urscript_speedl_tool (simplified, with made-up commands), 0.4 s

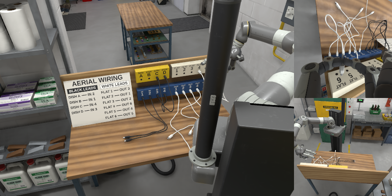R 415 689 1181, -43 90 -4, -88 -43 -20, 0, tips 0 -14 158, 30 116 164, 0 9 161, -30 115 164. Base. Camera 944, -3 59 80, 100 4 0

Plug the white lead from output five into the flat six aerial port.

speedl(in_tool([-0.050, -0.043, 0.066, -0.01, 0.01, -0.04]), a=5)
rq_move(255)
set_thumb([0.000, 0.000, 0.000])
set_index([0.000, 0.000, 0.000])
set_middle([0.000, 0.000, 0.000])
set_ring([0.000, 0.000, 0.000])
set_base([0.000, 0.000, 0.000])
